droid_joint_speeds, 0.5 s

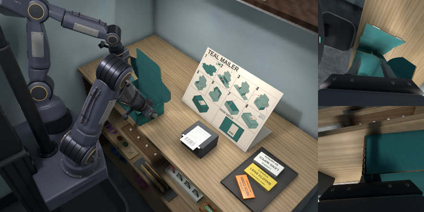R joints -22 32 -3 127 -104 26 113, 459 -109 27, 55 0 -83, 1 100 0, 9. L joints -20 20 3 103 -24 62 -38, 429 117 147, 8 0 -100, 95 31 8, 59. Torso joints 451. Base. Camera -84 -904 1043, 41 57 -71, 81 -59 -1

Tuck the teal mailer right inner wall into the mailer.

[-0.02, 0.01, 0.00, 0.00, 0.02, 0.01, -0.01, 0.93, 0.01, -0.01, 0.00, 0.01, 0.00, -0.01, -0.02, 0.47, 0.000, 0.012, -0.172, 0.098]
